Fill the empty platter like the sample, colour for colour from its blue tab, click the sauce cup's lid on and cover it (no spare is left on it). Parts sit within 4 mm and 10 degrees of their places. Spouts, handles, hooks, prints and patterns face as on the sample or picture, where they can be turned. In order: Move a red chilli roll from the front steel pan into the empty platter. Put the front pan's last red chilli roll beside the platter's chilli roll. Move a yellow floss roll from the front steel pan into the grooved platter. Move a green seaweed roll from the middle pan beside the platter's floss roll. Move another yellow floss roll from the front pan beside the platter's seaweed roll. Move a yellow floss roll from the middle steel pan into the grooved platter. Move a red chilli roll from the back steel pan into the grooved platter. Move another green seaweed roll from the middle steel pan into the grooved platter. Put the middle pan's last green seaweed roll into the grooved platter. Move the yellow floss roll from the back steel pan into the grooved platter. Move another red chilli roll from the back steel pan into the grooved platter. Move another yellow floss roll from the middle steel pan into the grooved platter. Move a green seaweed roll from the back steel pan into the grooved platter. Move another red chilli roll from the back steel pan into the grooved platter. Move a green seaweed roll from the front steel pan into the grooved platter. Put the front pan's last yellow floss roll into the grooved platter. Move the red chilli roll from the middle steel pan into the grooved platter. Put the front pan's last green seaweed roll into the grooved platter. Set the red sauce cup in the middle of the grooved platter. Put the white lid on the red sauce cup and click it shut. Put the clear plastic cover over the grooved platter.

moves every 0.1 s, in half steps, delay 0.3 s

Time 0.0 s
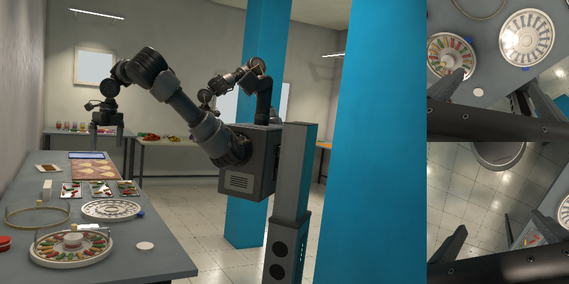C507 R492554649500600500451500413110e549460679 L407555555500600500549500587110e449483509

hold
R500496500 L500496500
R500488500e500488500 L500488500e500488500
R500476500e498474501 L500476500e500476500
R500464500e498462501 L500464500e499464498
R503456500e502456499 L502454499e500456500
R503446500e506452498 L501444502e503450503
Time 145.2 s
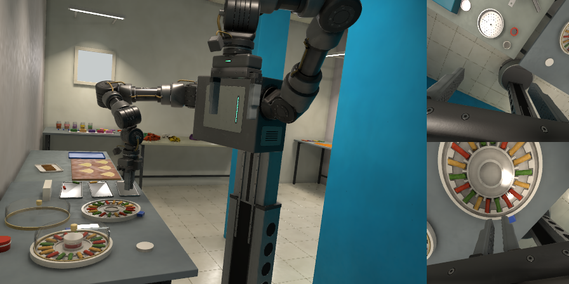C507 R424600580500600500533500594014e386507619 L512510438500600500434500575110e569438462

R503498497 L506500498 B500500568
B500500564
B500500555
B500500540
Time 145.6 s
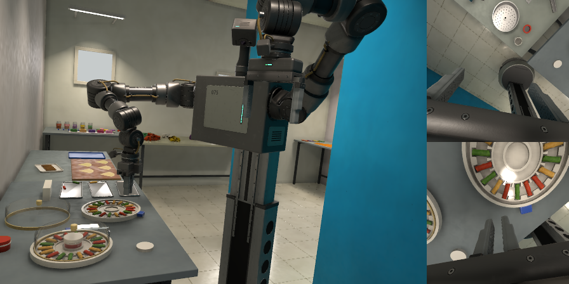C507 R428600563500600500518500598014e384507596 L536511436500600500423500564110e589438468

B500500524
L496500501
R497500503500502500500 L493500501
hold
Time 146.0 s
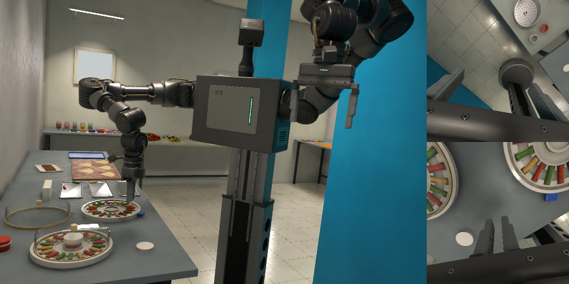C507 R435600545500600500502500600014e386507571 L563510438500600500414500551110e609438479

hold
hold
hold
hold
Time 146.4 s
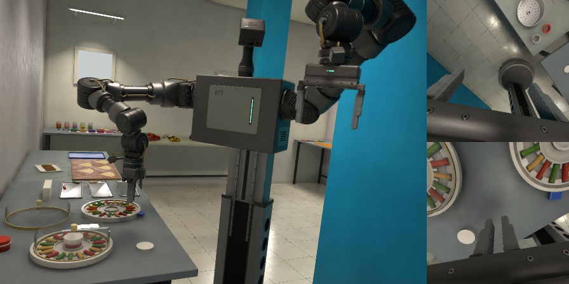C507 R435600544500600500501500600014e386507569 L564511438500600500413500549110e611438480

hold
hold
R486502493500494503540e502484493
R474502485499486506540e505478491
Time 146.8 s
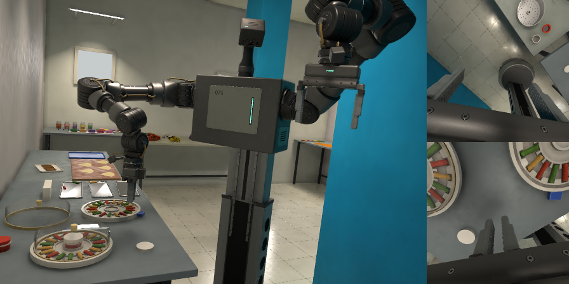C507 R435600544500600500501500600014e386507569 L564511438500600500413500549110e611438480

R456504472499482508540e502478496
R441506463499478511540e495488504
R423508454499478511534e493494511
R414510449499478511500e493496511
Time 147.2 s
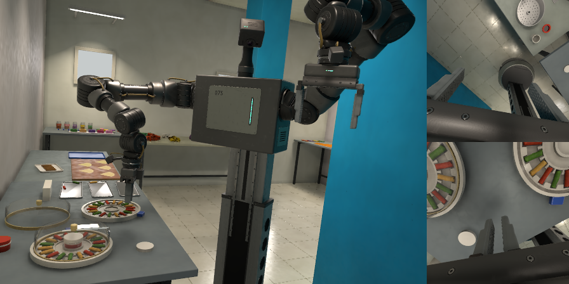C507 R432600543498600500496500600020e386505568 L564510438500600500413500549110e611439480

R410510445496478511500e496500511
R409510443496476511500e495510512
R410510442496476511500e496510508
R412512443496476511500e500506500
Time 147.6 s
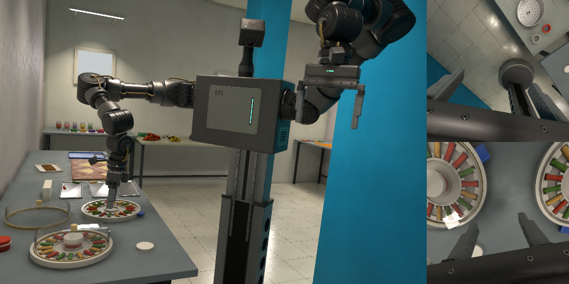C507 R418602533490600498481500598068e386503570 L564511438500600500413500549110e611439480

R409508440493478511500e502498496
R410510442493478511500
R410508442493476511500
R413510442493476511500
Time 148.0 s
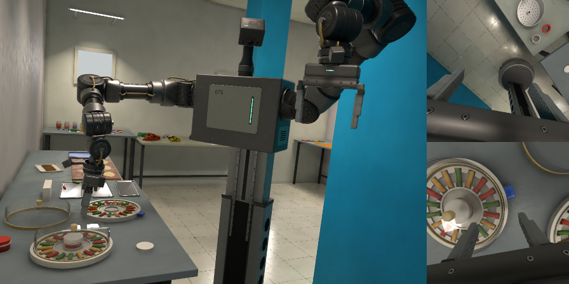C507 R399604521484598494464500593068e385504571 L564510438500600500413500549110e611438480

R412510441493478511500
R412510441493478511500
R413514442492476509500
R417518444492476509500
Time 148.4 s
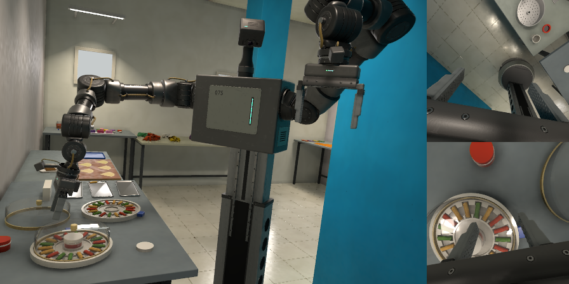C507 R380606509478597487449500586068e386505569 L564510438500600500413500549110e611439480

R428528451492478509500
R441534458492478509500
R460532471491480508500
R475524479492482506500
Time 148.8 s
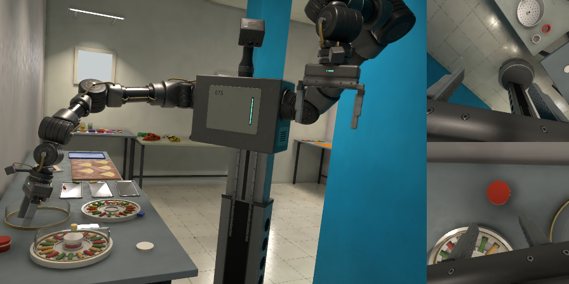C507 R361609497475594479435500576068e390510563 L564511438500600500413500549110e611439480

R490514490495490504500
hold
hold
hold
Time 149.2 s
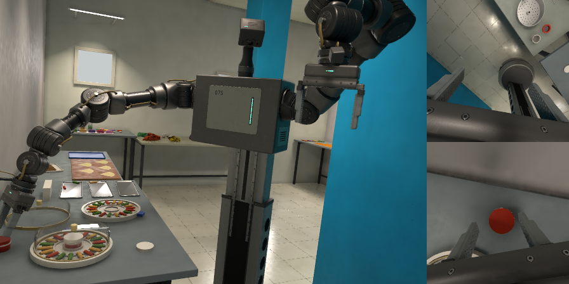C507 R352615490474592470425500566068e394518558 L564511438500600500413500549110e611439480

R498514504502500499500
R495528507503500497500
R497536505
R498534501
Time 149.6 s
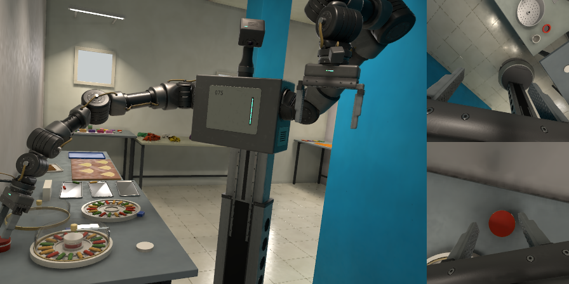C507 R351616490474591469424500565068e394519558 L564511438500600500413500549110e611439480

R501528502
R503520500
hold
hold
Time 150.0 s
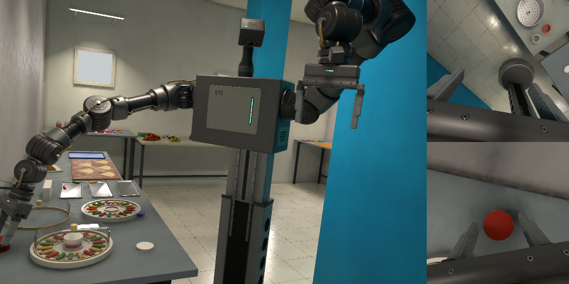C507 R350622491475592471424500565068e398525556 L564511438500600500413500549110e611439480

hold
R500500500500500500480
hold
R500500500
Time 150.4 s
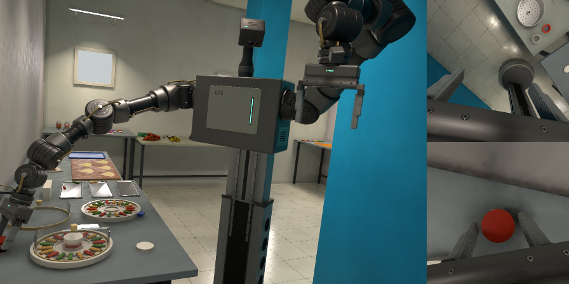C507 R351625491475592470424500565068e399528555 L564511438500600500413500549110e611439480

hold
R500498500
R500488500
R500474500
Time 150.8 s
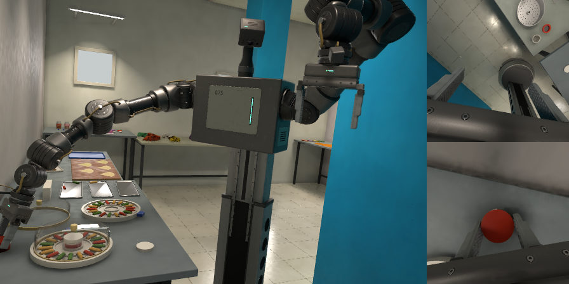C507 R351625491475592470424500565051e399528555 L564511438500600500413500549110e611439480

R500452500
R504436507
R513420525500496500500
R528422550500490500500
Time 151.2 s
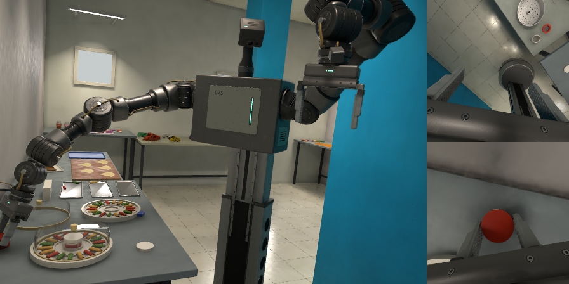C507 R351622491475592470424500565051e398525556 L564511438500600500413500549110e611439480

R543444574499484498500
R554474590500482497500
R557492601502482499500
R559498599502480499500
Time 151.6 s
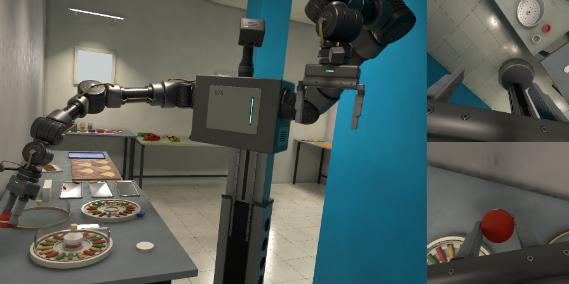C507 R355606497475592469421500561051e388510567 L564511438500600500413500549110e611439480

R561502602502480499500
R561502602502482499500e483506611
R560502604499482498500
R559502602499480498500
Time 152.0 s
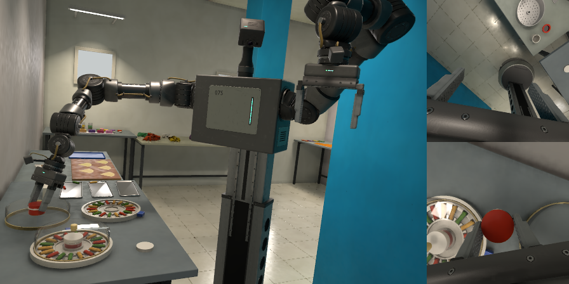C507 R366604518480592466413500550051e379504589 L564511438500600500413500549110e611439480

R559502602502480499500
R559500599502482499500
R560502598500482500500
R560502601500482500500
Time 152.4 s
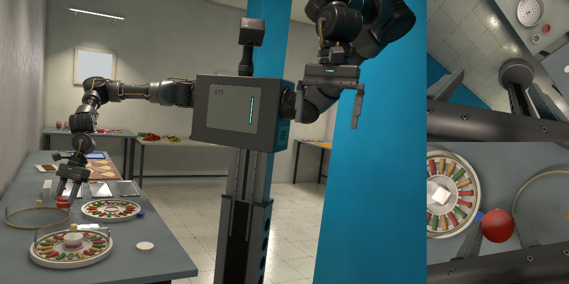C507 R377604537484592464408500540051e376505612 L564511438500600500413500549110e611438479

R559500599500482500500
R557502601500482497500
R558516598500482497500
R553532589500482500500
